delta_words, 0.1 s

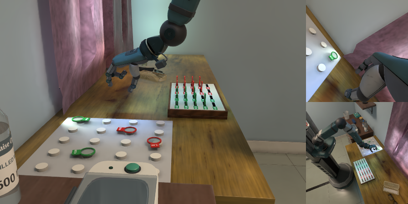R -102 248 869, -23 94 26, -96 -26 8, 31, tips 15 15 124, 15 78 125, 7 44 74. Base. Camera 354, 0 33 94, 100 0 0

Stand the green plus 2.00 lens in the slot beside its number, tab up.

R left 47 near 25 tipaway 12 ccw 14 tipright 3 open 1t500500500i500500500m500500500
